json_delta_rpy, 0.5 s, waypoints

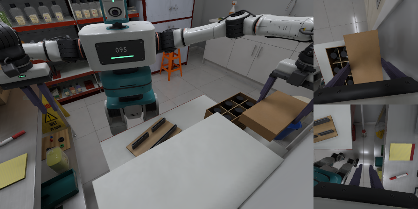R 309 -300 234, 0 0 -100, 20 -98 0, 26. L 511 522 234, 0 0 -100, 94 34 0, 109. Base. Camera 785 29 586, -75 14 -65, 21 98 -2

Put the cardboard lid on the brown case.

{"right": {"position": {"x": -0.1, "y": -0.1, "z": 0.0}}, "left": {"position": {"x": -89.2, "y": -54.8, "z": -16.6}, "rotation": {"roll": -2.9, "pitch": 2.6, "yaw": -0.1}, "grip": 0.84}}
